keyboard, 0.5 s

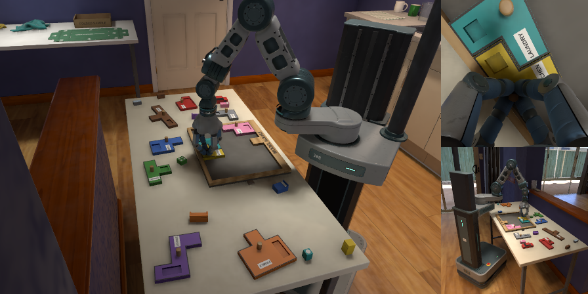R -32 689 1005, 0 100 0, 52 0 -85, 7, tips 0 -13 156, 12 0 157, 0 13 156, -15 0 157. Base. Camera 729, 1 56 83, 100 -3 0

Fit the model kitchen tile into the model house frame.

> r15 z11 thumb 0 -24 12 index 36 0 21 middle 0 34 20 ring -36 0 21
